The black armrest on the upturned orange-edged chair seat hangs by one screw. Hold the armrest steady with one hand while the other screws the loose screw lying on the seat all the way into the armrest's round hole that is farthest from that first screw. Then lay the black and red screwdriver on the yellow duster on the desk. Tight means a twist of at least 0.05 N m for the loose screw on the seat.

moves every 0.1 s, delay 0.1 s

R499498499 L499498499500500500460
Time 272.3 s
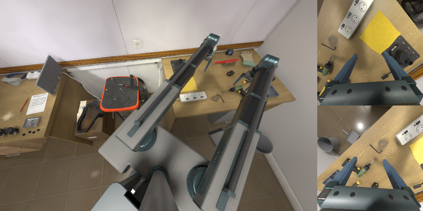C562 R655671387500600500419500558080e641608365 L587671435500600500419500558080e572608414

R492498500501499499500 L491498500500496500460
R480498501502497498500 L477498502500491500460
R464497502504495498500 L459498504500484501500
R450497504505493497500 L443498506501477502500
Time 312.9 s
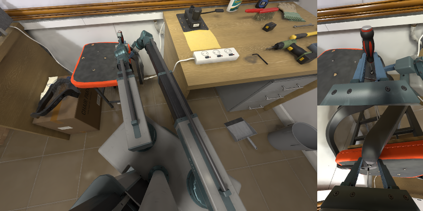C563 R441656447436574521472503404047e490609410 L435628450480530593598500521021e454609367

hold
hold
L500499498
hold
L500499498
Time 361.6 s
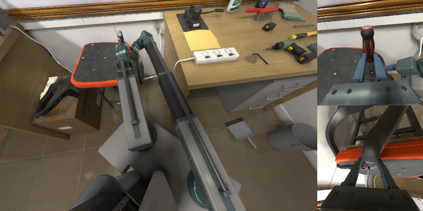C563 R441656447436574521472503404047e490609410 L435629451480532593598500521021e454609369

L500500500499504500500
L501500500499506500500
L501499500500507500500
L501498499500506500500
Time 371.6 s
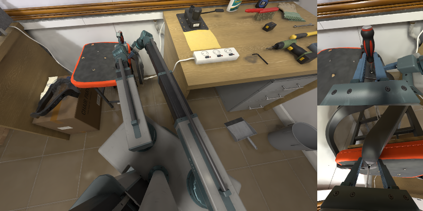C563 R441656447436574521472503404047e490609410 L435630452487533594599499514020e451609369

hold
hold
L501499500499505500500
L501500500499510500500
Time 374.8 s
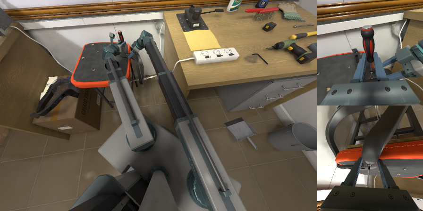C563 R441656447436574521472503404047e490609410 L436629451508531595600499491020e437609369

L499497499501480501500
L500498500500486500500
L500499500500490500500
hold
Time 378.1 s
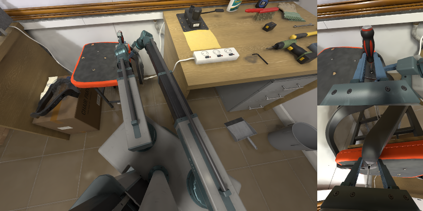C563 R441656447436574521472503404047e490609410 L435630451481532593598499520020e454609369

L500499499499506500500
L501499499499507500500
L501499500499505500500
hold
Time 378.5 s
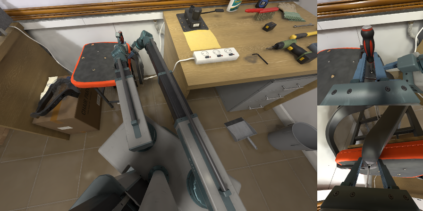C563 R441656447436574521472503404047e490609410 L435630452489533594599499512020e450609369

hold
L501499500499505500500
L501500500499510500500
L501500500499516500500
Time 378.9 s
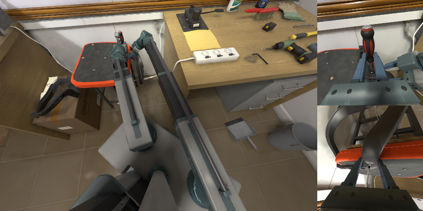C563 R441656447436574521472503404047e489609410 L435630452494533594600499507020e448609369

L502500500499522501500
L502500499499527501500
L502499499500530501500
L502499499500530501500
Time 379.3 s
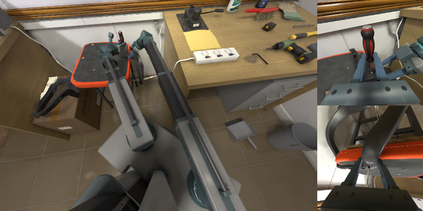C563 R441656447436574521472503404047e489609410 L436630452526533591596499473020e433609371

L502499499500530501500
L502499498500531501500
L502499498500531501500
L502499498500531501500
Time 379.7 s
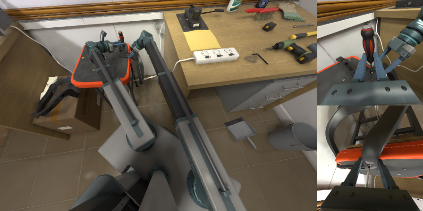C563 R441656447436574521472503404047e490609410 L437630451563533570575500433020e413609383

L501498497500531501500
L501498497500531501500
L500499497500530501500
L500499498500527501500
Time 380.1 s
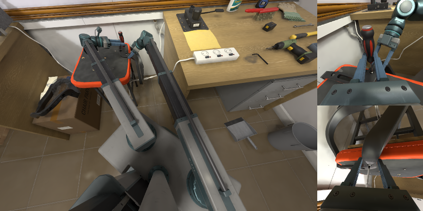C563 R441656447436574521472503404047e490609410 L437630450588533535537500407020e397609403

L500499498500522501500
L500498499500512501500
L499497499500504500500
L498495499501500499500
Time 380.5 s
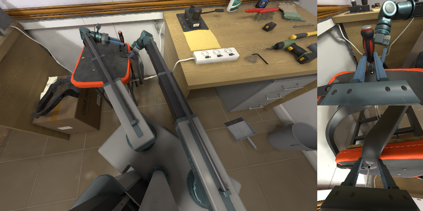C563 R441656447436574521472503404047e490609410 L437630450594533512512500401020e391609420

L497493499501496498500
L499493500500483498500
L500495500500469499500
L500496501500457500500
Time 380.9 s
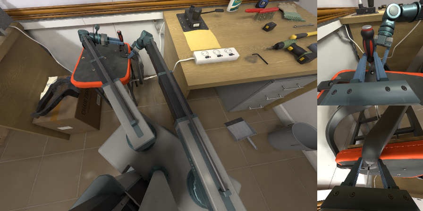C563 R441656447436574521472503404047e490609410 L437629450589530534535500406020e394609407

L500497502500451500500
L500498501500449500500
L499498501500450500500
L497499500499451500500
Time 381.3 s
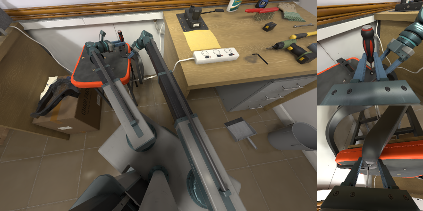C563 R441656447436574521472503404047e490609410 L436629451552530580584500446020e413609382

L497499499499454500500
L498497498500463501500
L499496499501473501500
L500497500500481500500
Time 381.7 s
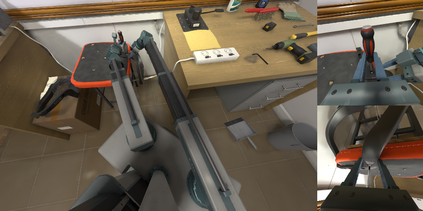C563 R441656447436574521472503404047e489609410 L435629451494531595600500507020e447609367

L500498500500486500500
L500499500500490500500
hold
hold
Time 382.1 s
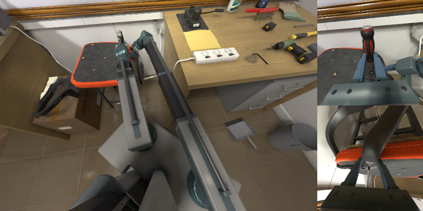C563 R441656447436574521472503404047e490609410 L435629451480531593598500521020e454609368

L500499500499500500500
L500500500
L500500500499501499500
L500500500
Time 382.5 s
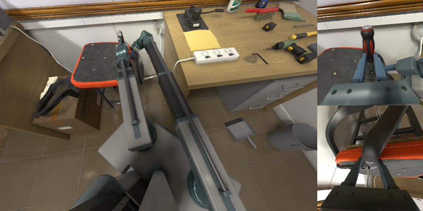C563 R441656447436574521472503404047e490609410 L435630451480532593598500521020e454609369

L500500500499502500500
L501500500499505500500
L501499499499507500500
L501499499500507500500
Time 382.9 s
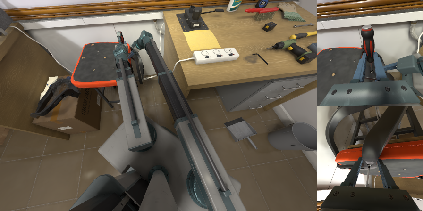C563 R441656447436574521472503404047e490609410 L435630452485533593599499516020e452609369

hold
hold
hold
L500499500499505500500
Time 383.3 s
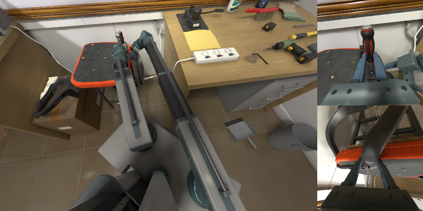C563 R441656447436574521472503404047e490609410 L435630452489533594599500511020e450609369

L501500500499510500500
L501500500499516500500
L502500499499522500500
L502500499499527501500
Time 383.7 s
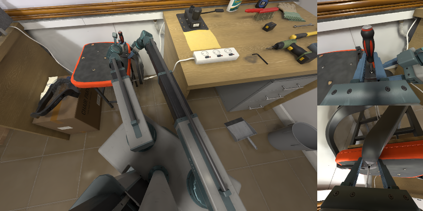C563 R441656447436574521472503404047e489609410 L435630452511533594599499489020e439609370

L502499499500530501500
L502499499500531501500
L502499499500531501500
L502499499500531501500
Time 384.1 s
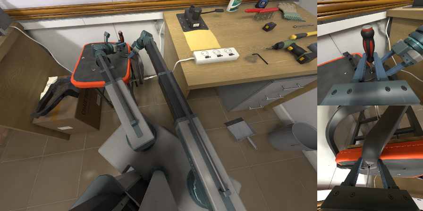C563 R441656447436574521472503404047e490609410 L436630451550533580585499447020e418609379

L502499498500531501500
L502498498500531501500
L501498498500530501500
L501498498500530501500
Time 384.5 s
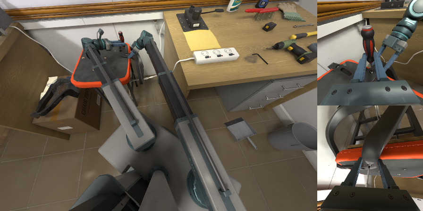C563 R441656447436574521472503404047e490609410 L437630451577533554557500418020e404609393

L501498497501530501500
L500498497500527501500
L500498498500522501500
L500498499500513500500
